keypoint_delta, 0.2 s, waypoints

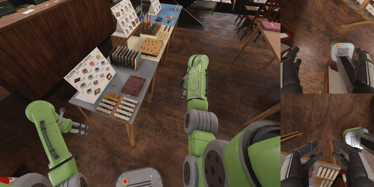R 290 624 478, 0 100 0, -2 0 -100, 37, tips 18 -32 147, 18 21 147, -18 21 147, -18 -21 147. L -377 644 216, 0 100 0, 99 0 16, 126, tips 18 81 143, 18 -81 142, -18 -81 142, -18 81 142. Base. Head -9 52. Camera 1652, 0 79 61, 100 0 0

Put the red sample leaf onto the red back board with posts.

R500501500499499484500499517t500512500i500494500m500494500r500506500 L500500500501500500501500500i500500500m500500500r500500500 B500500500
